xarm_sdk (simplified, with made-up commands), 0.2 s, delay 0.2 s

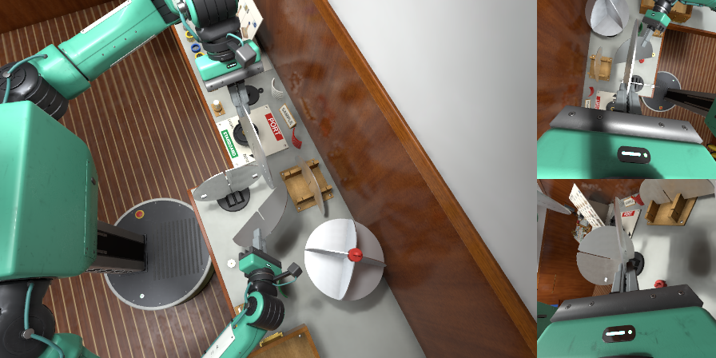R 536 -113 200, 7 87 -48, 61 -42 -67, 2. L 542 106 483, 13 -42 -90, -97 -24 -3, 2. Base. Camera 536 -229 1021, 6 31 -95, 99 -16 1
right.set_servo_cartesian([535.5, -112.5, 200.0, -125.7, -34.5, 17.5])
right.set_gripper_position(14)
left.set_servo_cartesian([542.1, 106.5, 483.1, -178.1, -25.8, -76.8])
left.set_gripper_position(16)
base.move(0.0, 0.0, 0.0)

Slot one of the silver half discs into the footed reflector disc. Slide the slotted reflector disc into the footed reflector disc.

right.set_servo_cartesian([509.2, -129.8, 179.8, -112.2, -24.8, 2.9])
right.set_gripper_position(0)
left.set_servo_cartesian([464.0, 104.8, 467.1, -179.6, -25.9, -76.1])
left.set_gripper_position(0)
base.move(0.1, 0.0, 0.0)
